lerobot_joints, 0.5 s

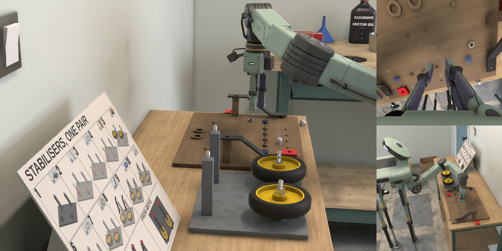R joints -22 112 79 102 66 96 -60, 621 -255 102, 0 1 -100, -40 -92 -1, 26. Torso joints 579. Base. Camera 785 1391 551, 2 -95 -30, -100 -2 0
{"j1.pos": -22.1, "j2.pos": 111.5, "j3.pos": 78.7, "j4.pos": 101.7, "j5.pos": 66.3, "j6.pos": 96.4, "j7.pos": -59.7, "grip.pos": 22, "t1.pos": 579.2, "forward.pos": 0.0, "left.pos": 0.0, "turn_left.pos": 0.0}

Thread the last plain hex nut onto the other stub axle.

{"j1.pos": -5.5, "j2.pos": 111.2, "j3.pos": 87.5, "j4.pos": 90.5, "j5.pos": 68.6, "j6.pos": 92.2, "j7.pos": -81.2, "grip.pos": 22, "t1.pos": 579.0, "forward.pos": -0.1, "left.pos": 0.0, "turn_left.pos": 0.0}
